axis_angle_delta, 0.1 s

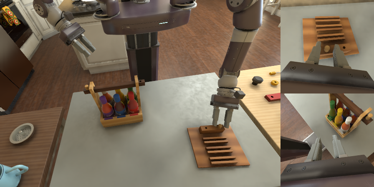R 209 -287 281, 33 55 -77, 86 -51 0, 32. L 557 235 60, 69 -28 -67, -38 -92 0, 36. Base. Camera 800 -113 614, -66 4 -75, 14 99 -7

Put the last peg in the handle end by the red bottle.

right position: 0.0 0.0 0.0
left position: 0.0 0.0 0.0; gripper: 0.0
base: 0.0 0.0 0.0
